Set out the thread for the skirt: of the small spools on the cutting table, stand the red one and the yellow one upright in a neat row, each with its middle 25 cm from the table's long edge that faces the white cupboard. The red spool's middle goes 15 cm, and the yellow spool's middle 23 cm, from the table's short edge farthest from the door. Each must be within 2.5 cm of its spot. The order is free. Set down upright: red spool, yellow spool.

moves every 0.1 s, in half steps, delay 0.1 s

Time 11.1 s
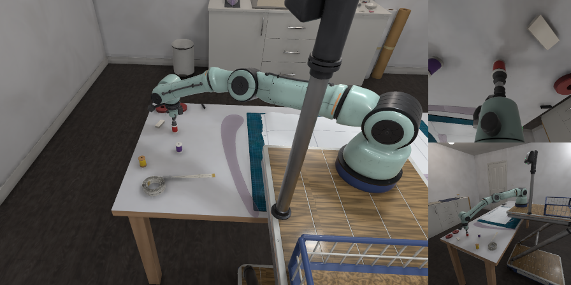C541 R454696504500600500452500587000e525614450

hold
hold
hold
hold
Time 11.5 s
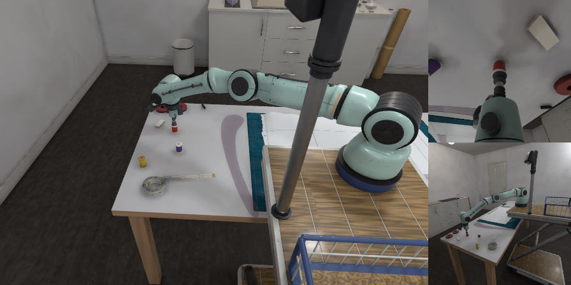C541 R454696504500600500451500587040e525614450

hold
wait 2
R502480499
R500460496
R490442476
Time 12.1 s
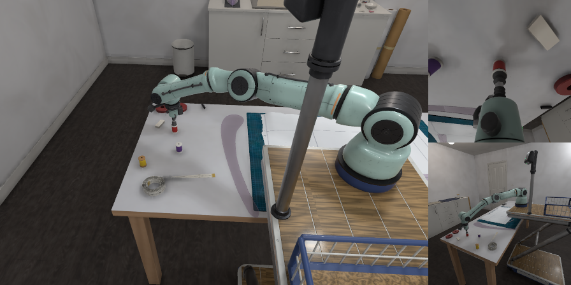C541 R454694505500600500451500587040e525609451

R479438450
R469456426
R462480412
R457492405
